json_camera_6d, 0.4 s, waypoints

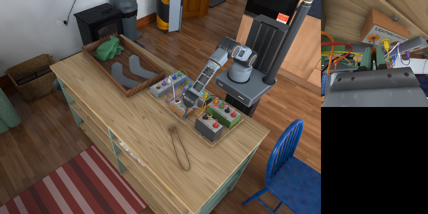R 173 -10 1428, 4 21 98, -99 -11 6, 13. Base. Camera 1171, 1 -67 -74
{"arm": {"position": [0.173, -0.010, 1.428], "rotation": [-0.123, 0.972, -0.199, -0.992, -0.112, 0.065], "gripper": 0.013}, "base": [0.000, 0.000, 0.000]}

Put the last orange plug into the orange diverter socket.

{"arm": {"position": [0.172, -0.001, 1.438], "rotation": [-0.123, 0.972, -0.199, -0.992, -0.112, 0.065], "gripper": 0.000}, "base": [0.000, 0.000, 0.000]}
